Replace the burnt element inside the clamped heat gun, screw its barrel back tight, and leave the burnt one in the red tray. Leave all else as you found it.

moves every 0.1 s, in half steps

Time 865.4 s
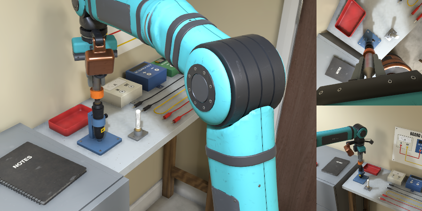C530 R461635510500600500596500527023

R505404505500504500500
R510406515500510500500
R525444544500524500500
R541490575500540500500
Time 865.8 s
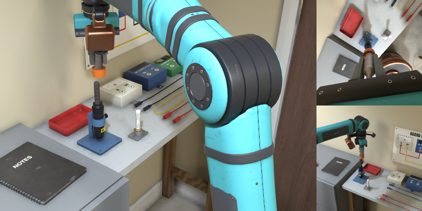C530 R463622514500600500598500519023

R550536595500550500500
R553560599500552500500
R551572594502550500500
R550580588502548500500
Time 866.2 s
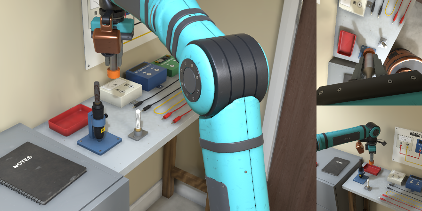C530 R472632531500600500599500489023

R544594577502542500500
R536604563502536500500
R526612544502526500500
R516614527502516499500
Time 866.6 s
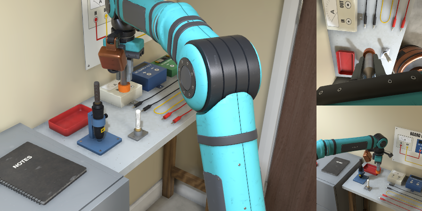C530 R477650542500600500595500469023

R508610512
R503604503500502500500
R501592497
R501580497
